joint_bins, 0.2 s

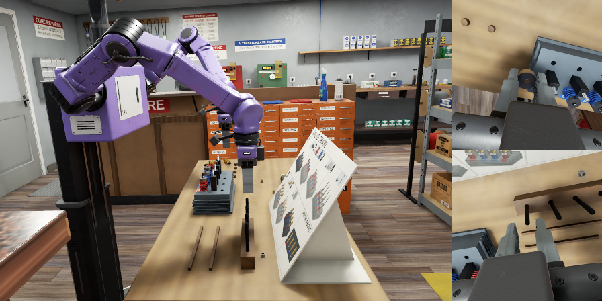R joints 123 26 23 81 -26 -62 32, 578 -286 154, 0 0 -100, 9 -100 0, 26. L joints 133 17 37 108 112 57 -130, 460 103 183, 1 0 -100, 14 -99 0, 24. Torso joints 828. Base. Camera 663 -1134 474, -16 96 -25, 99 15 -5

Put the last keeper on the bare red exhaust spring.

128 128 128 128 128 128 128 71 133 115 140 139 131 122 149 0 128 128 128 128
